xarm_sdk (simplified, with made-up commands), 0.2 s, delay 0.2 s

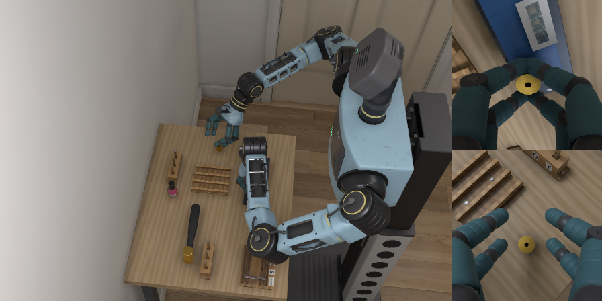R 463 -216 79, 48 43 -77, 67 -75 0, 36, tips 19 -26 131, 19 26 131, -19 30 131, -19 -30 131. L 337 -49 53, 1 0 -100, -91 42 -1, 0, tips 19 4 129, 19 -5 130, -19 -3 130, -19 6 131. Base. Camera 357 877 1606, 4 -56 -82, -100 -7 0
right.set_servo_cartesian([462.7, -216.2, 78.9, -179.7, -39.9, 41.6])
right.set_gripper_position(271)
right.move_thumb(18.6, -25.7, 131.0)
right.move_index(18.6, 26.1, 131.0)
right.move_middle(-18.6, 29.8, 131.1)
right.move_ring(-18.6, -30.1, 130.7)
left.set_servo_cartesian([336.8, -49.2, 53.1, -179.7, 0.1, -114.6])
left.set_gripper_position(0)
left.move_thumb(19.2, 4.2, 129.3)
left.move_index(18.6, -5.2, 130.3)
left.move_middle(-18.6, -3.5, 129.7)
left.move_ring(-18.6, 5.7, 131.2)
base.move(0.0, 0.0, 0.0)

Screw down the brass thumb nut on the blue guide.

right.set_servo_cartesian([462.7, -216.1, 79.0, -179.7, -39.9, 41.6])
right.move_thumb(18.6, -25.9, 131.1)
right.move_index(18.6, 26.7, 131.3)
right.move_middle(-18.6, 29.7, 131.2)
right.move_ring(-18.6, -30.0, 130.8)
left.set_servo_cartesian([336.6, -48.6, 53.3, -179.8, -0.2, -175.1])
left.move_thumb(18.9, -18.4, 114.4)
left.move_index(18.6, 29.9, 102.3)
left.move_middle(-18.6, 32.0, 100.9)
left.move_ring(-18.6, -32.2, 100.2)
